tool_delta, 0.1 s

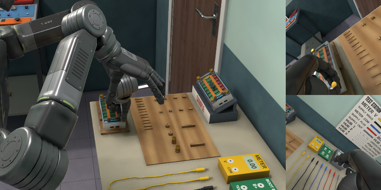R -19 499 810, 0 100 0, 98 0 19, 96, tips 15 -12 123, 21 106 124, 4 106 125, -13 107 122, -28 104 102. L -67 807 1173, 0 100 0, 25 0 -97, 6, tips 16 -38 123, 23 -57 124, 6 -60 124, -9 -40 64, -21 -39 57. Base. Camera 856, 0 52 85, 100 0 0

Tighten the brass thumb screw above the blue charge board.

R500500500 L499500499500500509494t503475488i497512495m499514493r500500497l501500498
